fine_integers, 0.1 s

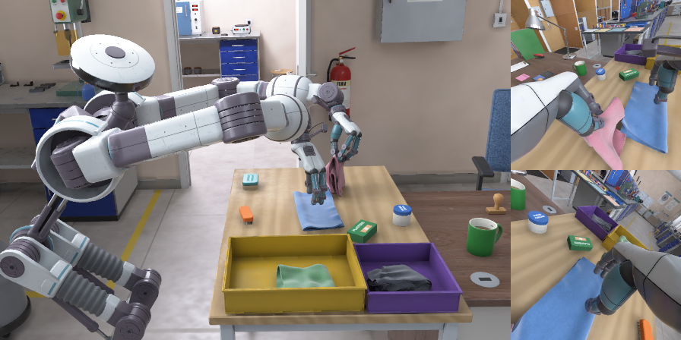R 766 -3 78, 1 -2 -100, 24 -97 2, 64, tips 21 16 153, 29 100 155, 6 100 154. L 881 200 126, -25 -32 -92, -75 66 -3, 0, tips 24 -38 153, 31 -58 154, 6 -55 151. Base. Camera 621 -1490 757, -3 93 -37, 100 2 -3
76632,-315,7838,30987,3756,111,6372,2122,1576,15283,2947,10008,15490,578,9968,15439,88090,19966,12559,11367,-25200,2702,0,2394,-3838,15344,3117,-5835,15356,601,-5455,15149,0,0,0

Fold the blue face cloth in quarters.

76592,1248,6538,31154,1857,91,6401,2171,1616,15330,2939,10038,15449,584,9943,15421,88113,19864,12533,11142,-25287,2656,0,2478,-6819,14309,2873,-4266,14566,698,-5113,14891,-4,4,0
